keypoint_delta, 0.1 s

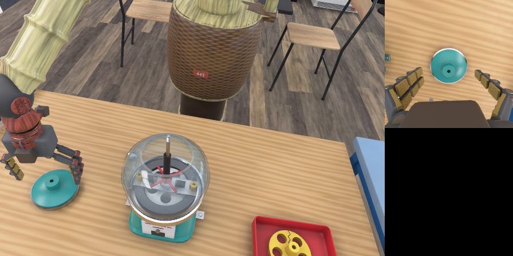R -313 641 392, 0 100 -1, -100 0 -6, 132. Base. Camera 1422, 7 73 68, 100 -9 0

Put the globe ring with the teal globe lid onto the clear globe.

R501506500 B500500500
